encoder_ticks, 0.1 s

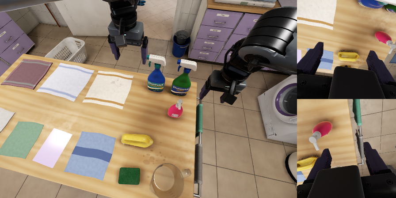R joints 130 27 -125 99 -71 32 156, 508 -182 1147, 0 0 -100, 0 -100 0, 70. L joints 136 12 -131 77 -75 49 145, 558 151 1239, 0 0 -100, 0 -100 0, 94. Torso joints 456. Base. Camera 223 13 1571, 47 10 -88, 21 -98 0
3524,2356,629,3169,1241,2414,3824,70,3592,2190,561,2925,1199,2607,3697,94,456,0,0,2048

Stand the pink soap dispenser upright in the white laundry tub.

3488,2287,662,3138,1257,2411,3880,70,3592,2190,561,2925,1199,2608,3697,94,456,0,0,2048
